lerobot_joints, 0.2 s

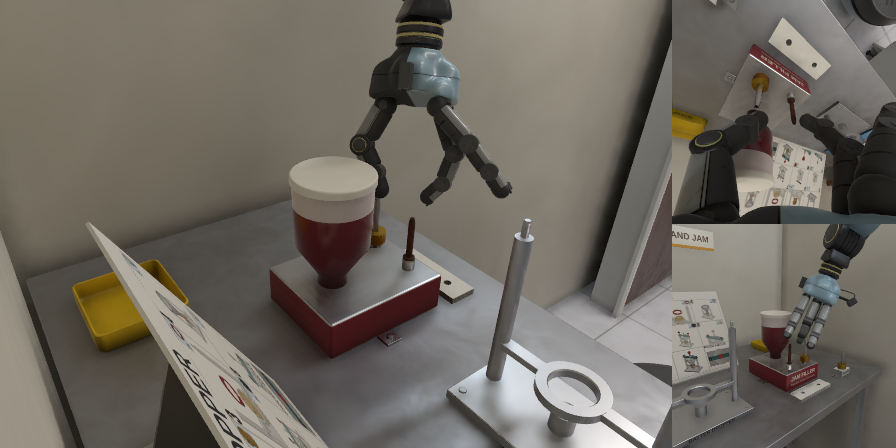R joints 47 39 46 110 -13 37 -148, 700 -41 961, 12 32 -94, -86 51 6, 43, tips 0 -34 176, 30 123 158, 0 32 178, -30 124 157. Torso joints 499. Camera 911 572 1268, -16 -85 -50, -98 18 1
{"j1.pos": 47.0, "j2.pos": 39.4, "j3.pos": 46.1, "j4.pos": 109.5, "j5.pos": -12.7, "j6.pos": 37.1, "j7.pos": -148.2, "grip.pos": 28, "thumb_x.pos": 0.0, "thumb_y.pos": -33.9, "thumb_z.pos": 175.7, "index_x.pos": 30.3, "index_y.pos": 123.3, "index_z.pos": 158.3, "middle_x.pos": 0.0, "middle_y.pos": 32.0, "middle_z.pos": 178.4, "ring_x.pos": -30.3, "ring_y.pos": 124.4, "ring_z.pos": 157.0, "t1.pos": 499.3}

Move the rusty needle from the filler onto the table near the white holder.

{"j1.pos": 44.6, "j2.pos": 40.4, "j3.pos": 45.7, "j4.pos": 110.6, "j5.pos": -13.4, "j6.pos": 35.2, "j7.pos": -146.9, "grip.pos": 28, "thumb_x.pos": 0.0, "thumb_y.pos": -33.7, "thumb_z.pos": 175.8, "index_x.pos": 30.3, "index_y.pos": 125.1, "index_z.pos": 157.1, "middle_x.pos": 0.0, "middle_y.pos": 31.9, "middle_z.pos": 178.5, "ring_x.pos": -30.3, "ring_y.pos": 124.7, "ring_z.pos": 156.7, "t1.pos": 499.2}
